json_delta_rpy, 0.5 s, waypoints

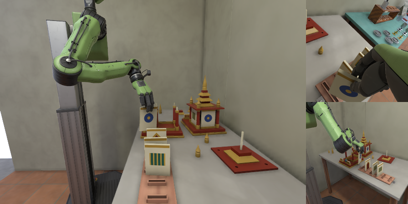R 287 -375 200, 11 3 -99, 10 -99 -2, 3, tips 15 39 124, 24 57 125, 6 56 125, -10 37 62. Base. Camera 125 -987 354, 29 94 -19, 95 -30 -3

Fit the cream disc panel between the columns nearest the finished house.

{"arm": {"position": {"x": 116.8, "y": 87.2, "z": 43.5}, "rotation": {"roll": 1.6, "pitch": -1.2, "yaw": 34.3}, "grip": 0.00, "thumb": {"thumb_x": 2.5, "thumb_y": 22.1, "thumb_z": -9.3}, "index": {"index_x": -2.0, "index_y": -9.4, "index_z": -3.8}, "middle": {"middle_x": -0.3, "middle_y": -11.4, "middle_z": -5.5}, "ring": {"ring_x": 0.0, "ring_y": 0.0, "ring_z": 0.1}}, "base": {"forward": -0.1, "left": 0.0, "turn_left": 0.0}}
